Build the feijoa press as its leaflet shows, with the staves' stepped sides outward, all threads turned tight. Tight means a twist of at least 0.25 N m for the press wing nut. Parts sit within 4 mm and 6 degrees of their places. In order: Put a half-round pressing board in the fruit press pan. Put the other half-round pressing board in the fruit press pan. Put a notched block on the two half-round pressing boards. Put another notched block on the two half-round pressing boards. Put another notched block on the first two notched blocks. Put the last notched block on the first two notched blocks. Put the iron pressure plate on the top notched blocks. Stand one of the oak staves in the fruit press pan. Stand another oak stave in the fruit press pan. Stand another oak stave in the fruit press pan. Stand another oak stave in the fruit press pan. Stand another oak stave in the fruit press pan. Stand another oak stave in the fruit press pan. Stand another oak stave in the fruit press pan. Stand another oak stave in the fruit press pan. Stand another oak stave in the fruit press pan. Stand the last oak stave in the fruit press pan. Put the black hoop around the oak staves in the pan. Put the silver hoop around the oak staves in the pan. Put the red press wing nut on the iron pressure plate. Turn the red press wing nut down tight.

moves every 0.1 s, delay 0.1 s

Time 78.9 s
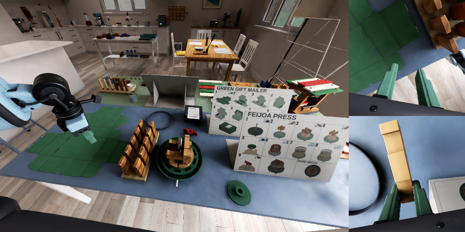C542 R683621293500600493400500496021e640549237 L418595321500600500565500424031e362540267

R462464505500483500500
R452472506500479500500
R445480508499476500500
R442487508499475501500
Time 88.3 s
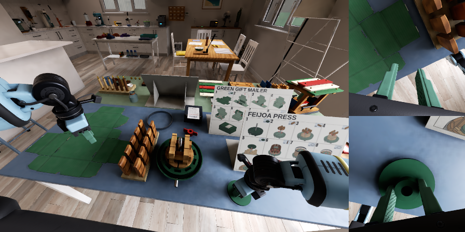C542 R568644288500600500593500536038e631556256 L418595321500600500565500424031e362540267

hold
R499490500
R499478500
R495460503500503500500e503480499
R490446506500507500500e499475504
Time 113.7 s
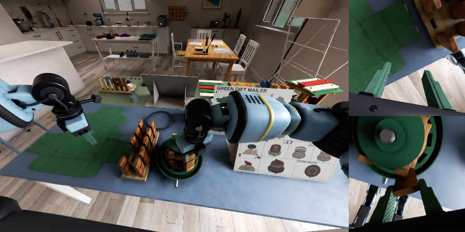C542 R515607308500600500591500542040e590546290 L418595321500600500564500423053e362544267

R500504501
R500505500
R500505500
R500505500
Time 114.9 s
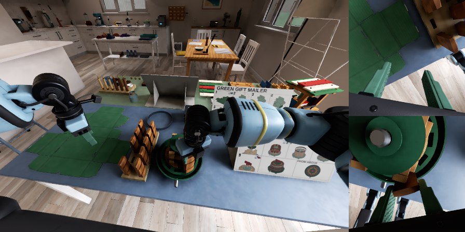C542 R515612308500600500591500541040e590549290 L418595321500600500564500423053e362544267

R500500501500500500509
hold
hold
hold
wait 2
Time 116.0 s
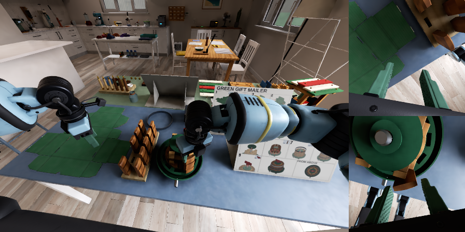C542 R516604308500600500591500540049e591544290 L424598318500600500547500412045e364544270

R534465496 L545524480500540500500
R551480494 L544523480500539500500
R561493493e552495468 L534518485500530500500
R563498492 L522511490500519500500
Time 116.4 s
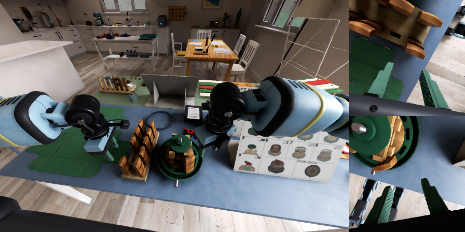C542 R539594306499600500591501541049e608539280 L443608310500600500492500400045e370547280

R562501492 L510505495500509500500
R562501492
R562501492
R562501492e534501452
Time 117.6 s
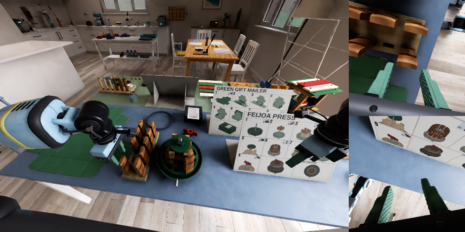C542 R601595298500600500591500541049e641544232 L444609309500600500487500401045e372548282

hold
hold
L500505500
L500511500
L500519500
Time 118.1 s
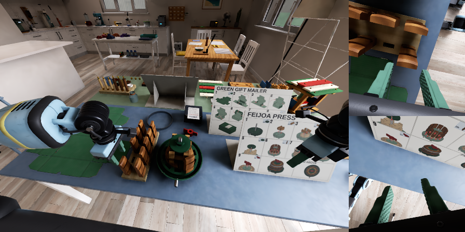C542 R601595298500600500591500541049e641544232 L444611309500600500487500401045e372549282

L500524500
L500521500
L500515500
L500508500
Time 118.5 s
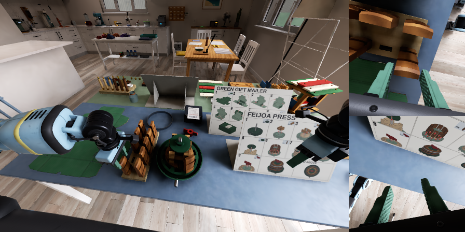C542 R601595298500600500591500541049e641544232 L444620309500600500487500401045e373553282

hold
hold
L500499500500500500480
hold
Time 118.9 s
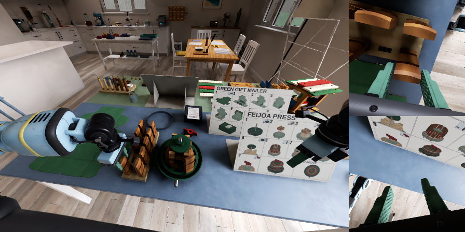C542 R601595298500600500591500541049e641544232 L444620309500600500487500401039e373553282

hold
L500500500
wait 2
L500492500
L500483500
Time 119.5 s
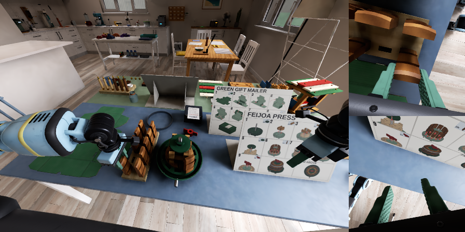C542 R601595298500600500591500541049e641544232 L444619309500600500487500401039e373553282

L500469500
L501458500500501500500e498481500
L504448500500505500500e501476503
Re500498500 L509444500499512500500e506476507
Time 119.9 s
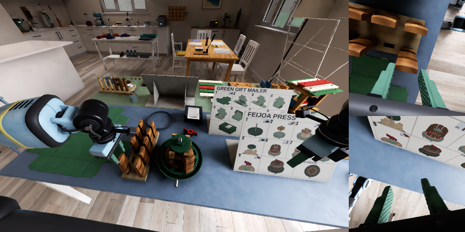C542 R601595298500600500591500541049e642544232 L445602309500600501484501401029e372545282

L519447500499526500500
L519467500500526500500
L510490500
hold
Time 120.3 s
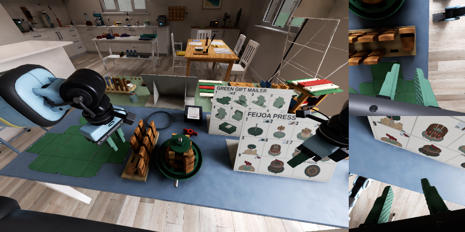C542 R601595298500600500591500541049e641543232 L451587309500600500457500410025e377539287

hold
L499504499498497495532
L498510499495494489500
L495522499492489480500
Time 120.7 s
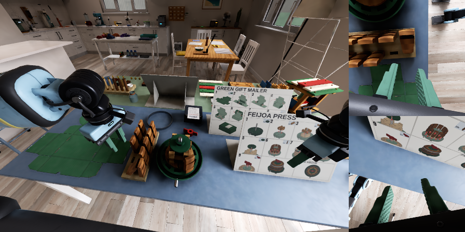C542 R601595298500600500591500541049e641543232 L450590309511599496463500407053e374541284

L493534499490485472500
L493545499491485471500
L494550500494486474500
L496551501496490481500
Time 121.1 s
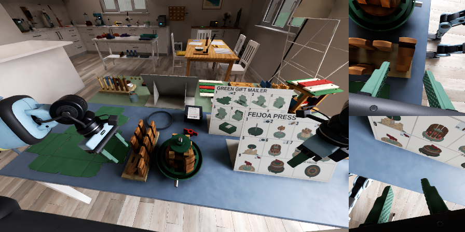C542 R601595298500600500591500541049e642543232 L448607309547588490481499402057e362551267

L497548501498494488500
L499537500500497494500
L499523500e501503501
L500511500
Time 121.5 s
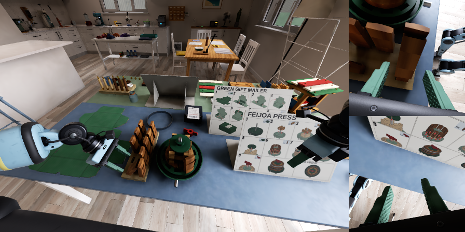C542 R601595298500600500591500541049e642543232 L447623309557582492487500401057e361555263

hold
hold
hold
L503504499
L508509498
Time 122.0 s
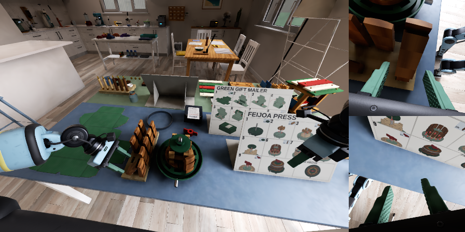C542 R601594298500600500591500541049e641543232 L448624308557582492487500401057e361556264

L512515497
L514518497
L512516498
L509512499
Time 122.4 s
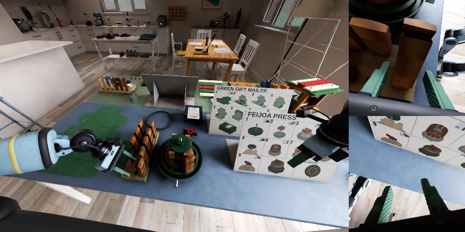C542 R601595298500600500591500541049e641543232 L454631307557582492487500401057e364559268

L505507499
hold
hold
hold
L500500501500500499468
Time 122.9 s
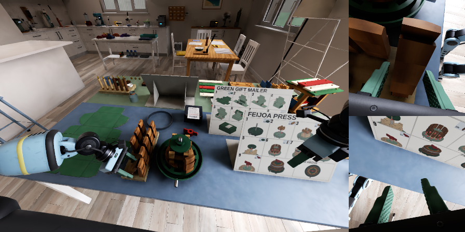C542 R601594298500600500591500541049e641543232 L454633307557582492487500401057e365560269

hold
hold
hold
hold
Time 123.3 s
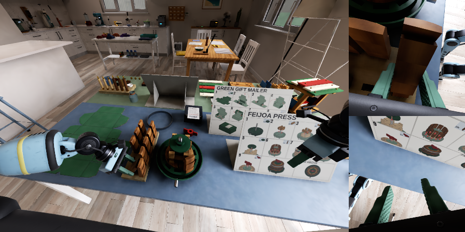C542 R601594298500600500591500541049e641543232 L454633307557582492487500401039e365560269

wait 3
R491496502502493501497 L499491500
R480490505505484503500 L499480500
R463482508509472506500 L500465500
R448475510511461510500 L502453499499500500500
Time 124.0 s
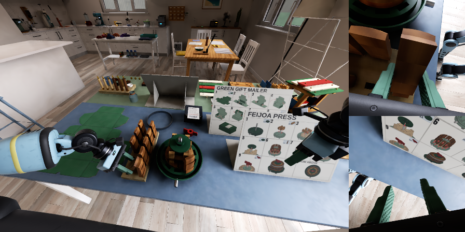C542 R593590300494600507580500561046e641542234 L454624307557582492487500401039e363557267

R439471510511455513500 L508448499499498500500
R435470510510453515500e490492527 L517451498500496500500
R435469508507452517500 L531460497500493500500
R436468507503452519500 L542470497500491500500e516492527
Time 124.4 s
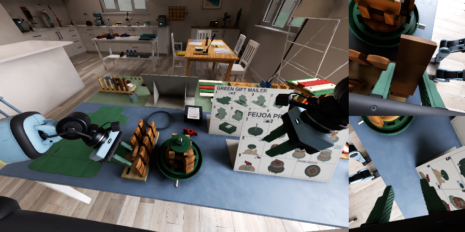C542 R562576305463593505514500599046e637540246 L464603307557582497495500400039e364553270

R438470505500453519500 L549479496500489500500e524494535
R442471504498456517500 L552483496500488499500e530497538
R456477502497466513500 L553485496500487499500e535498540
R472485500497478509500 L553486495500487499500e540497540
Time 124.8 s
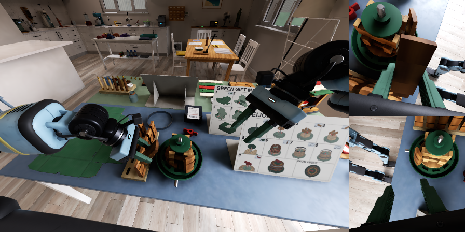C542 R542565306449583479462500593046e624539265 L483596305557582506510500401039e376551286

R488493500498490504500 L553485495500488499500e547496539
L553485495500488499500e552495537
R500500500500500501500 L553485495500487499500e557494534
L552485495500487500500e561493529
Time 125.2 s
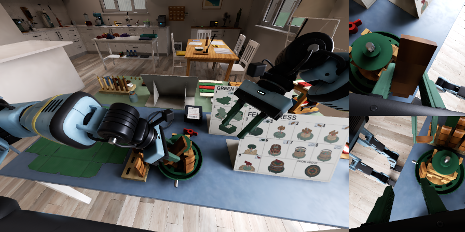C542 R539563306448581473454500589046e621539269 L506590303556581516528500404039e398548302

L551486496500487500500e563491523
L549487496500488499500e560491517
L538490496500491499500
L524492497500494500500
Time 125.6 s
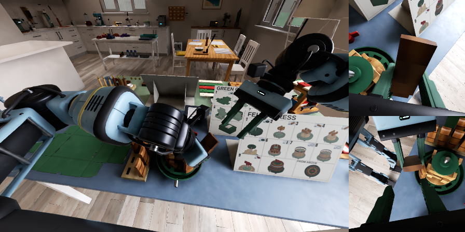C542 R539564306448581473454500589046e621540269 L526585301553581525544500410039e423545310

L511496499
hold
hold
hold
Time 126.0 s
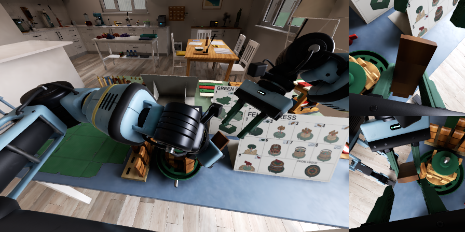C542 R539564306448581473454500589046e621540269 L529584301552581527546500411039e427544310

R497504499
R493506499499500500500
R494505499
hold
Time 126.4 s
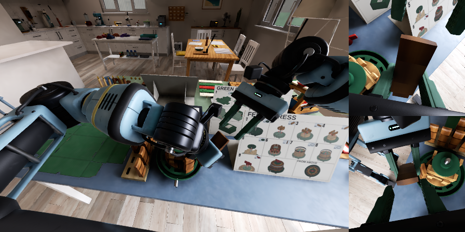C542 R537565306448580472454501589046e621540270 L529584301552581527546500411039e427544310

hold
hold
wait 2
R499501500
R498503499
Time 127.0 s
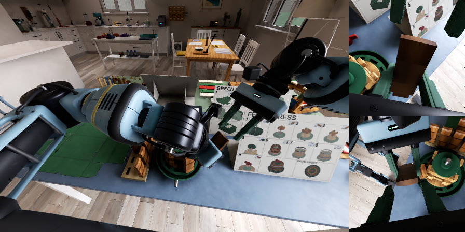C542 R537565306448580472454501589046e621540270 L529584301552581527546500411039e427544310

R497505499
R497505499
R497504499
R497504498
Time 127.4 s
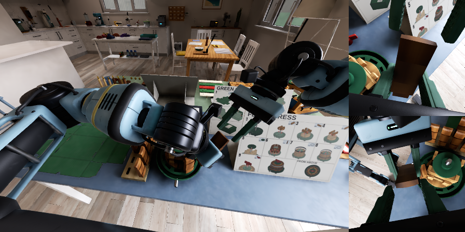C542 R536567305448580472454501589046e620541270 L529584301552581527546500411039e427544310

R497505498
R497505498
R497505498
R497504499
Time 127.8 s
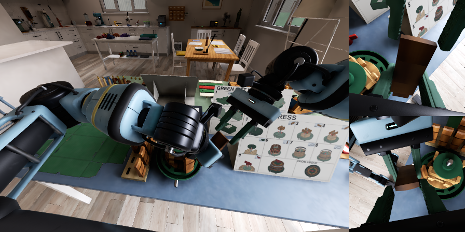C542 R535569304448581472454501589046e620542270 L529584301552581527546500411039e427544310

R497504499
R497505498
R497505498
R498504499
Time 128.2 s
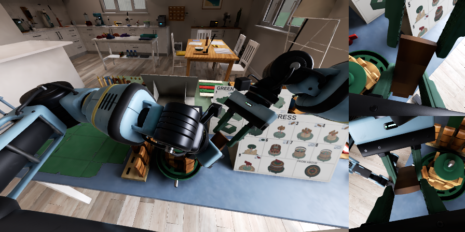C542 R533571304448580472454501589046e620543270 L529584301552581527546500411039e427544310

R498503499
hold
hold
hold
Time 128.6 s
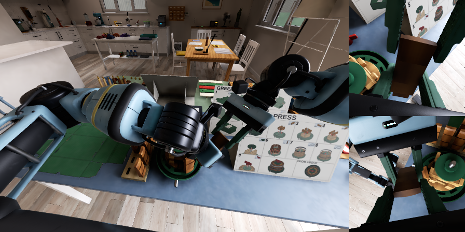C542 R533572303448581472454501589046e620544271 L529584301552581527546500411039e427544310

R500500500500500500481
hold
hold
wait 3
L500500500500500500515
